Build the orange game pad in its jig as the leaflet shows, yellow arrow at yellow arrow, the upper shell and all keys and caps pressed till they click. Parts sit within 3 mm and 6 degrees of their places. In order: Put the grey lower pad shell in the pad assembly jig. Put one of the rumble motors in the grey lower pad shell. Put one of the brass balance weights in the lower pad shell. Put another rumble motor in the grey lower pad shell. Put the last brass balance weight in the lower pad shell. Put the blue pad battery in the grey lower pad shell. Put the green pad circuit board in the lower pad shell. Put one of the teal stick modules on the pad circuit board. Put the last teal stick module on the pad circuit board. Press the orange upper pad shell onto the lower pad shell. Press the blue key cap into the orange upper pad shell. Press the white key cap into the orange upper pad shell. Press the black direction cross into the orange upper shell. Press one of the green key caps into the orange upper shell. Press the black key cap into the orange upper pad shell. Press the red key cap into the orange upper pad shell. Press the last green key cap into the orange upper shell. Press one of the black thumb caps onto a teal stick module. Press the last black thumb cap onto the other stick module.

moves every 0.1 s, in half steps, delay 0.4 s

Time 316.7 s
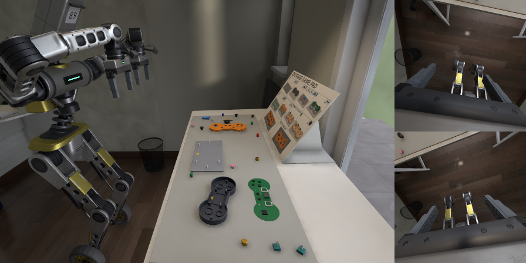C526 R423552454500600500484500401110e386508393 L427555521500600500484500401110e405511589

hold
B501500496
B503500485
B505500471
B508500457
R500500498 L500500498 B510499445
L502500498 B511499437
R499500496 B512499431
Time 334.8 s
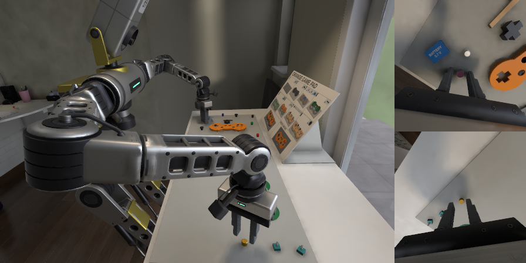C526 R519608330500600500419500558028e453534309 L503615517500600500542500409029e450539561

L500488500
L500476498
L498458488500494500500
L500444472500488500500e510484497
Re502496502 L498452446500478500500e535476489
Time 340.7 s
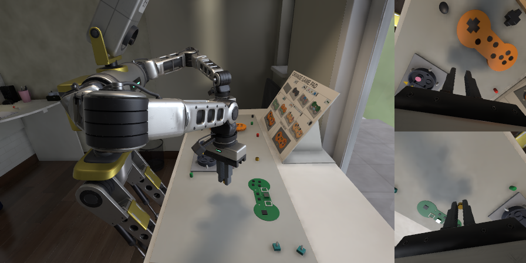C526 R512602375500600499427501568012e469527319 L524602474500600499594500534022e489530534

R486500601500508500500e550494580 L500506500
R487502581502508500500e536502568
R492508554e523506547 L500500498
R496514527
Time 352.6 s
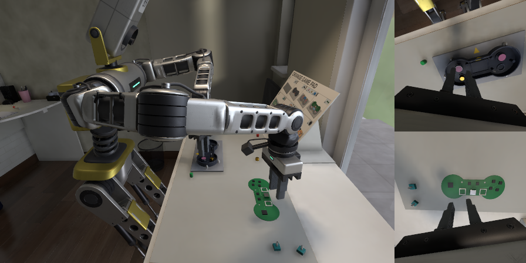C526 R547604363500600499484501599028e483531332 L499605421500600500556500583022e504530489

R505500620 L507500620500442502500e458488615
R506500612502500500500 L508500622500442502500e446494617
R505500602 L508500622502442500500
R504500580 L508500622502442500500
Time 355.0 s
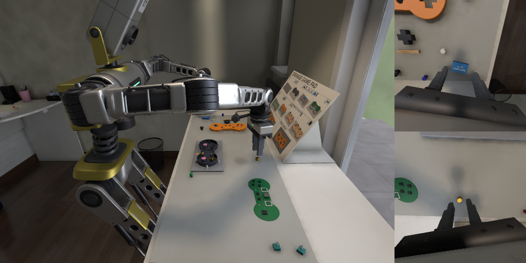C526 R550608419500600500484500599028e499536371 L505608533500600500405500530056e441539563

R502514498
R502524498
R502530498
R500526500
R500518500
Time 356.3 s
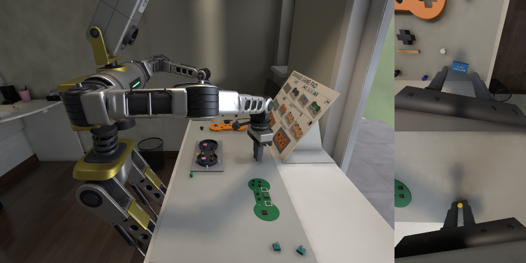C526 R550615419500600500484500599012e499540372 L505608533500600500405500530056e441539563

R489456508500502500500
R476446516500504500500
R454454529500508500500
R433470542500512502500e495462495
R417486554500516502500
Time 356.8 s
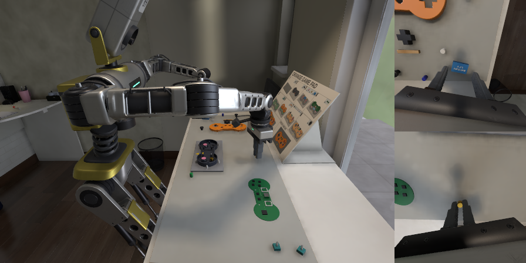C526 R550611419500600500484500599012e499538371 L505608533500600500405500530056e441539563

R404496562500518500500
R398500565500518500500
R404500564500518502500
R419502554500516502500
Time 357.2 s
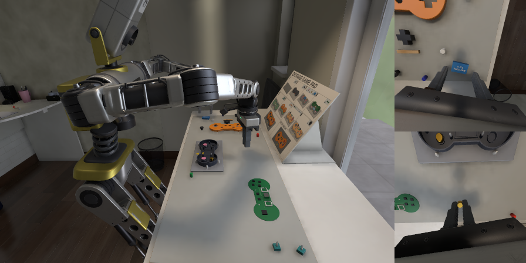C526 R538602426500600500491500600012e498530369 L505608533500600500405500530056e441539563

R435504542500512500500
R457510526500508500500
R478516515
R491516505
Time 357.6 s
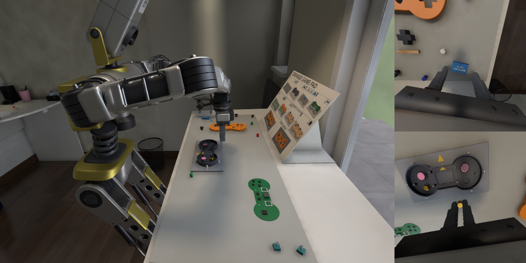C526 R517602440500600500505500600012e498525373 L505608533500600500405500530056e441540563

R498512502
hold
R502502500
hold
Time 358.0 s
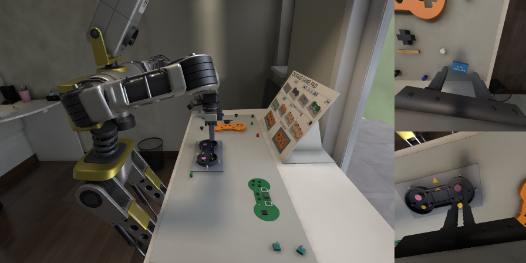C526 R508605445500600500510500600012e498525378 L505608533500600500405500530056e441540563

hold
hold
hold
hold
R500504500 L500506498
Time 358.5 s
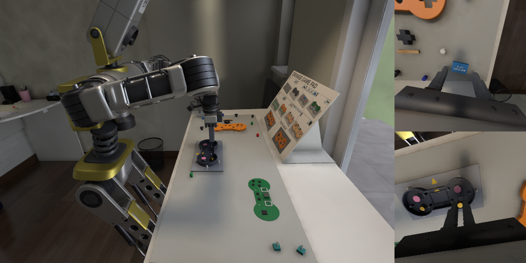C526 R509606445500600500510500600012e498526379 L505608533500600500405500530056e441540563

R500508500 L502514498
R500514500 L502524498
R500520502 L500530498
R500524500 L498526500
R500522500 L500518500
R500516500 L500508500
R500510500
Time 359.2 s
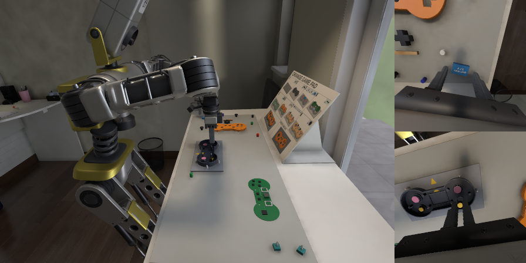C526 R509608445500600500510500600012e498527379 L505611533500600500405500530056e442540563

hold
hold
R500504500500500502510 L500500500500500500460
R500504500500500502506 L500500500500500500460
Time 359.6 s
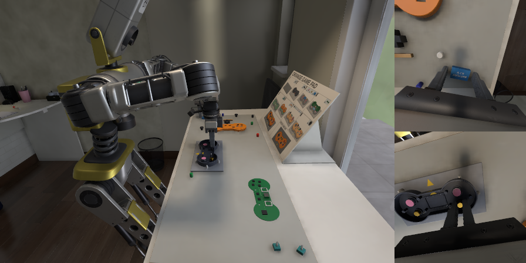C526 R509612446500600500510500600012e499529380 L505615533500600500405500530056e443540562

L502500500500500500460
L502500500500500500490
R500500500 L500498500500500500490
R500492500 L500490500500500500490
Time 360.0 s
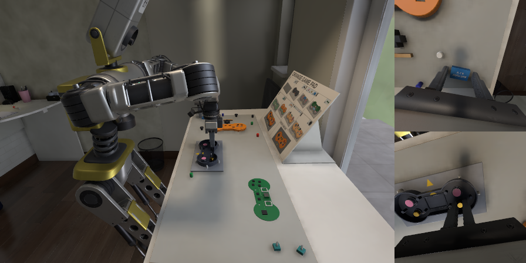C526 R509612446500600500509500600014e499529380 L505615533500600500405500530042e443540563

R500480500 L500476498500502500500
R501468496 L500456486500506500500
R505462489 L500444470500512500500
R512472472 L498454446500520500500
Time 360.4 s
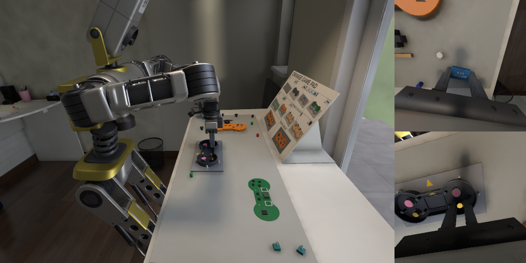C526 R509613446499600500510500600018e499530380 L505615533500600500405500530041e443540562

R523486452500500500506 L497470422500530500500
R534496426 L498486399500540500500
R543500407 L497496385498544500500e579472474
R547500394 L497500379498546500500e590466465
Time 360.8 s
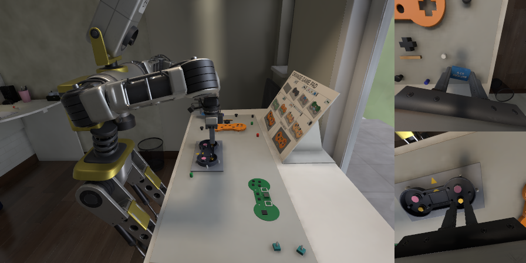C526 R509607445500600500510500600018e498526378 L505608530500600500406500533041e442539563

R549500390 L496500377500548500500
R551500390e476498429 L494500378500548500500
R551502390 L496500377498548500500
R549500390500498498500 L497500379498548500500
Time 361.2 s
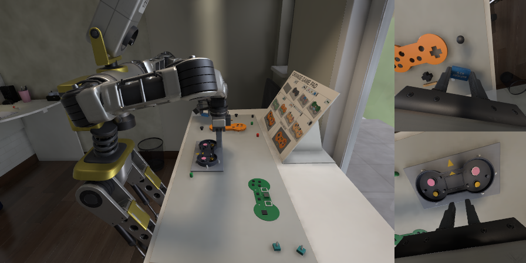C526 R516605429500600500510500600024e497525364 L505602508500600500420500560041e455535559

R550500388 L497500379498546500500
R551500390 L496500377498546500500e580490393
R547500394 L497500379498548500500e568490387
R539502409498498500500 L497500383500546500500
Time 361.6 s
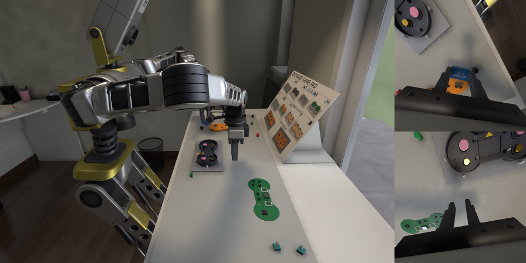C526 R527605405500600501509500600024e491525348 L504602481500600501447500585041e478529546

R532504429 L496500391498542500500
R523508452 L498500413498534498500
R512512474 L499504437498524498500
R505514489 L501510464500514500500
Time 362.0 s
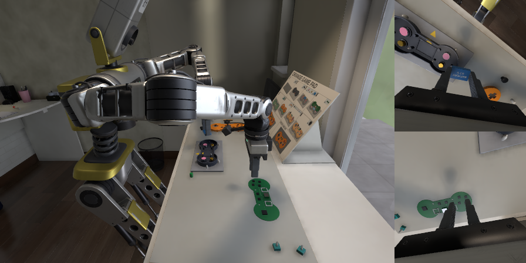C526 R538605381500600501509499600024e486528336 L503602454500600500480500598041e495527523

R502510498 L500516484500506500500
L499516496
R500502502 L500512500
hold
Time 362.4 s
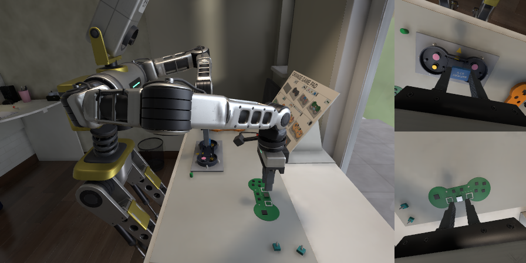C526 R544606369500600500508500600024e484530334 L503603435500600500507500600041e502528504

hold
hold
hold
hold
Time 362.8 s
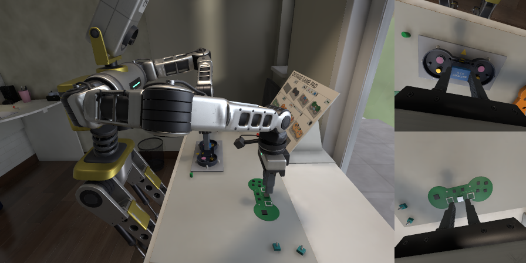C526 R544608369500600500508500600024e485531334 L502606433500600500509500600041e503530502

hold
L500500500500502500500
hold
L500500500500500500500
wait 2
R498506500 L500504500
R498514500500502500500 L500508500
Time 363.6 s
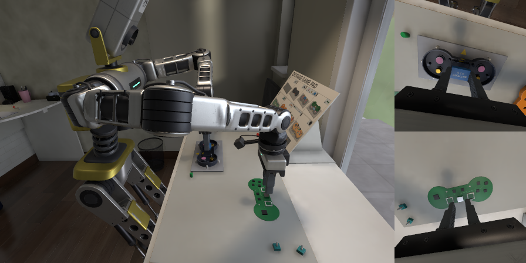C526 R544608369500600500508500600024e485531334 L503606433500600500510500600041e503530502

R498524500 L500514500
R498530500 L500520500
R500526500 L500522500
R500518500 L500520500
R500510500 L500514500
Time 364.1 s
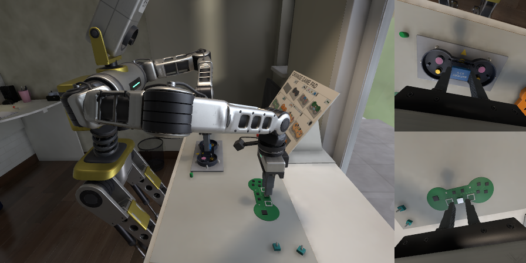C526 R544610369500600500509500600024e485532334 L503607433500600500510500600041e503531502

L500510500
hold
hold
R500500500500500500476 L500502500500500500510
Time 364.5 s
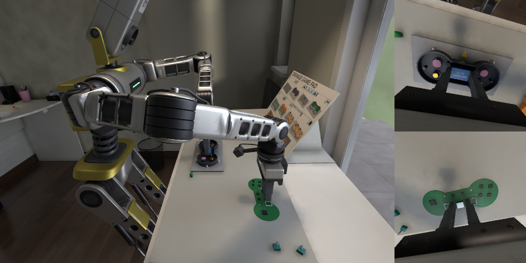C526 R543615369500600500509500600024e485534335 L503612433500600500510500600041e504533501

L500502500500500500506
hold
hold
R500498500
R500488500 L500490500
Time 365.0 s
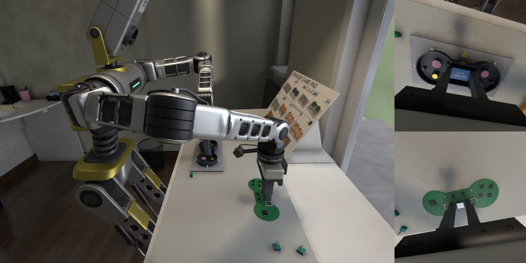C526 R543615369500600500509500600022e485534335 L503612433500600500510500600049e504534501

R500472500 L500480500
R497450505500494500500 L503468504
R494436511500484502500 L505462509
R489440522500466500500 L514472526
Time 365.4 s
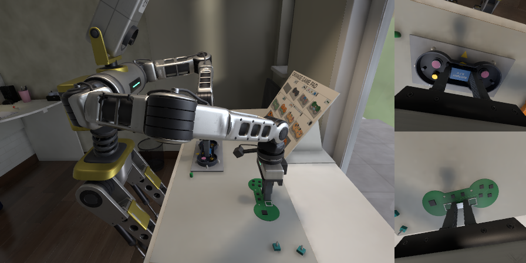C526 R543615369500600500509500600014e485534335 L503613433500600500510500600047e504534501

R484456531500450500500e496472503 L523488549500502500527
R478478542500434502500 L535496574e480490570
R473492550500420502500 L544498593e471492581
R471500551500414500500 L549500604e464500586
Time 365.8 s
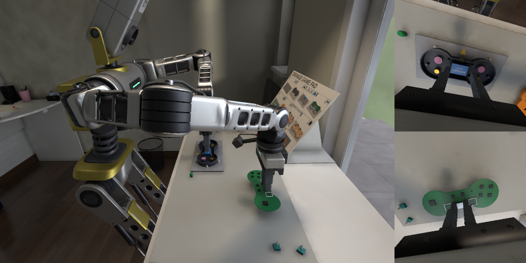C526 R543605370500600500503500600014e484530334 L503606433500600500510500600047e503531503

R471500553502414500500 L552500608e458502585
R471500553502416500500 L554500609500502500500
R471500553500414500500 L554500607
R471500553500414500500 L550502606
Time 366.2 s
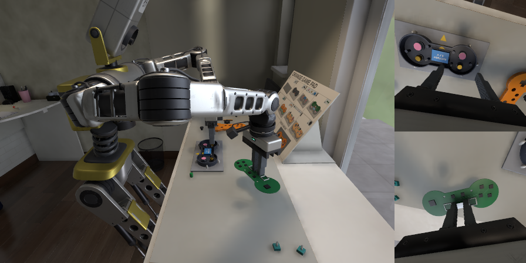C526 R538599379500600500455500589014e484526335 L510604449500600500511500599074e499529517

R469500553500414502500 L547502600
R469500551500414502500 L540502583
R471500553500414500500e514496524 L531504560502502500500
R471500553502414500500e514494526 L517508536
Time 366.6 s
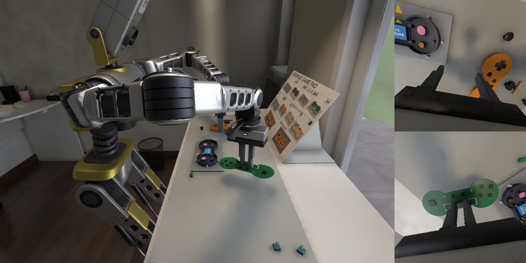C526 R532599390500600500410500543014e486526337 L522604473500600499512501599074e489530534

R471500553502414500500 L507514517
R471500551500414500500 L503514506
R471500551500416500500 L502510500
R471500551500416500500
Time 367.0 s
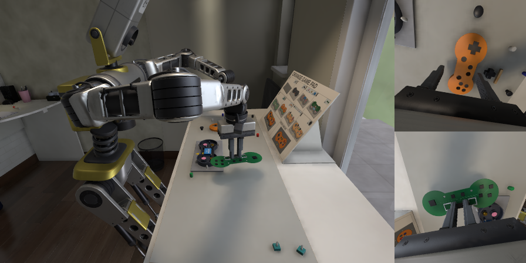C526 R525599402500600500402500479014e489527342 L531605491500600500512500599074e482532542

R473500548500420500500 L500502500
R478502542500434500500
R483504533500448500500
R489510520500468500500
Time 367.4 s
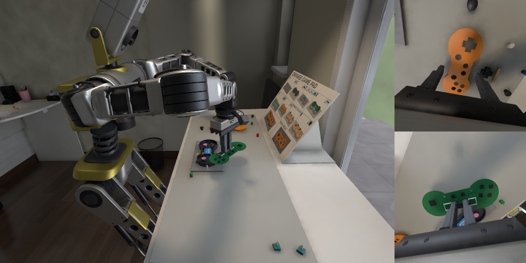C526 R518599414500600500436500423014e492527348 L532608493500600500512500599074e482533542

R495516509500484500500
R498516502
R500512500
R500506500500500500500
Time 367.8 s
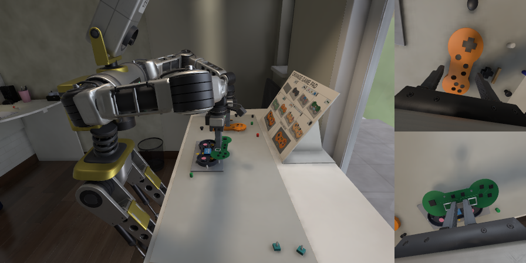C526 R514599422500600500478500402014e495529355 L532608493500600500512500599074e482533542

hold
hold
hold
hold
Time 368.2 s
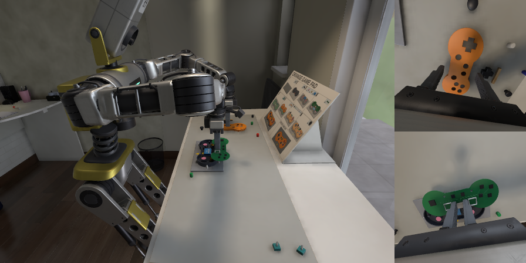C526 R512603424500600500489500401014e496531356 L532608493500600500512500599074e482533542

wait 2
R495500505
R487500510
R474500518e504494514
R463498526e505492520
R460500530e505494523
R462502530e505496523
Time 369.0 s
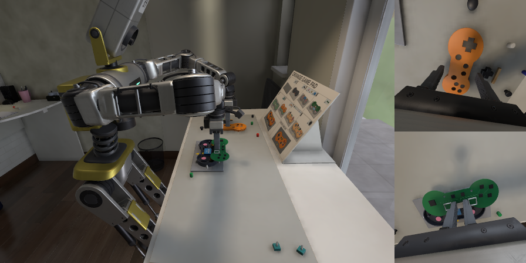C526 R512603425500600500489500401014e496531356 L532608493500600500512500599074e482533542

R473502520
R482506513
R491514507
R498522502
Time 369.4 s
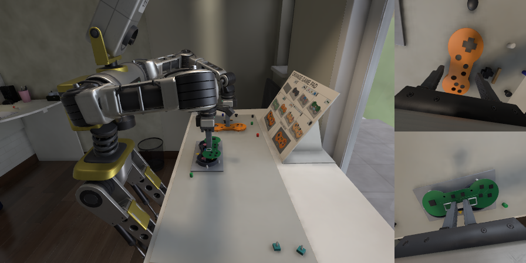C526 R504603430500600500490500401014e497529360 L532608493500600500512500599074e482533542

R500524500
R500522498
R500516500
R502510500
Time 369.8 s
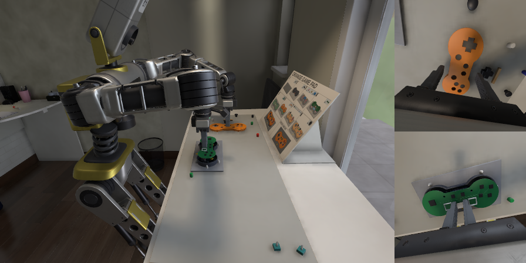C526 R500605433500600500490500401014e497530364 L532608493500600500512500599074e482533542

hold
hold
R500504500500500500510
R500504500500500500506
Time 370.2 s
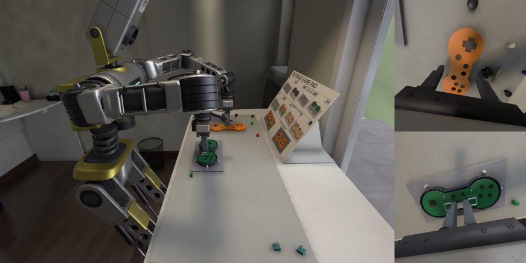C526 R500609433500600500490500401014e498533364 L532608493500600500512500599074e482533542

R500502498
R500494498
R500484498
R501474496500502500500
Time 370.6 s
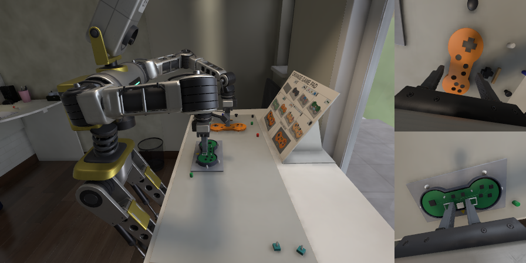C526 R501609433500600500490500401025e498533364 L532608493500600500512500599074e482533542

R504470487500506500500
R512478468500512500500
R518490445500522500505
R529498419500532500500
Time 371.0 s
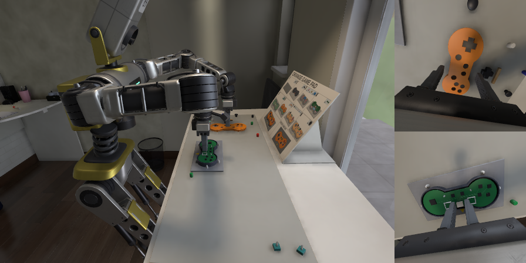C526 R501607432500600500489500401020e498532363 L532608493500600500512500599074e482533542

R534500400500538500500
R538500389500542500500e455494410
R538500387500544500500e452498420
R540500385500546500500e449500427
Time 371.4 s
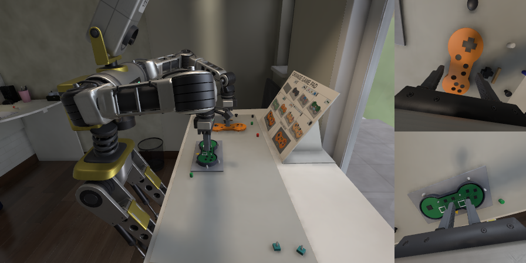C526 R504603423500600500477500403025e496529356 L532608493500600500512500599074e482533542

R540500385498546500500
R540500385498544502500
R540500385500544500500
R540502385500544500500
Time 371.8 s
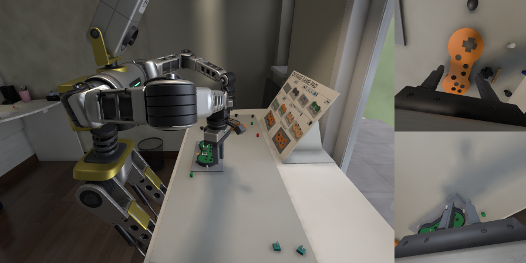C526 R511603402500600501450501413025e486529337 L532608493500600500512500599074e482533542

R540502385498544500500
R540500385498546500500
R538500385498546500500e475502481
R538500387500544500500e486502490
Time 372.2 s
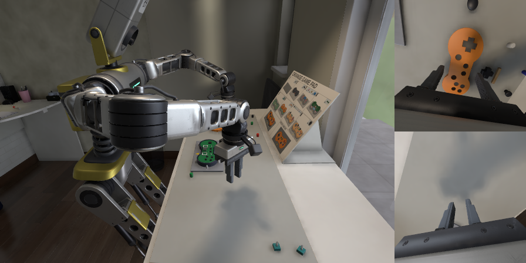C526 R521603373500600501421500439025e475530323 L532608493500600500512500599074e482533542

R539500391500540498500e493502495
R531502411498534498500
R524504432498528500500
R516512457498518500500
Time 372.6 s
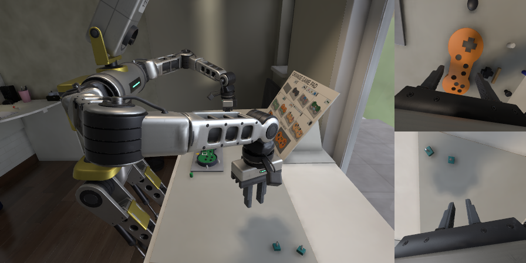C526 R530603348499600501405499470025e468532317 L532608493500600500512500599074e482533542

R509520478498508498500
R503520492
R500514498500500500500
R500506500
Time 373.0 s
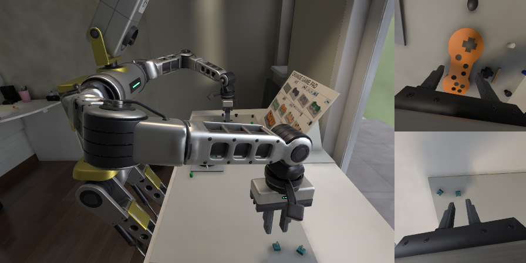C526 R537604330499600501400499494025e467533317 L532608493500600500512500599074e482533542

hold
hold
hold
hold
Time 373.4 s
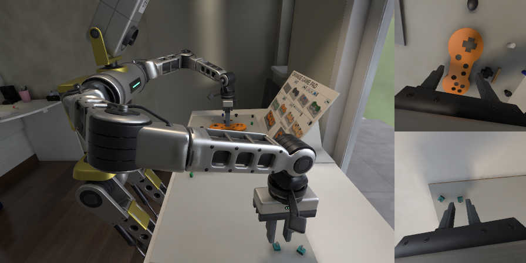C526 R537608328500600500400500496025e468535318 L532608493500600500512500599074e482533542

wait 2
R500506500500508500500
R498514502500514500500
R498526502500510500500
R500532502500506500500
R500528500
R500518500
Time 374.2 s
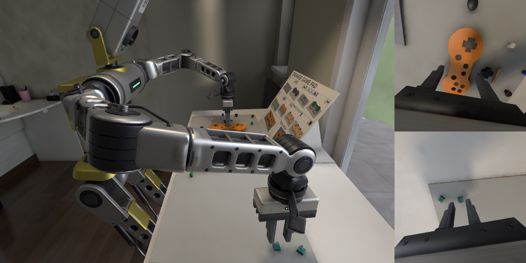C526 R537608328500600500400500498025e468535318 L532608493500600500512500599074e482533542

R500508500
R500502500500500500474
hold
hold
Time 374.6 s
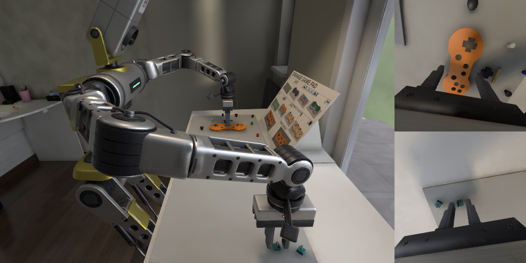C526 R537614328500600500400500504025e469537318 L532608493500600500512500599074e482533542

hold
R500498500
R500488500
R500474502
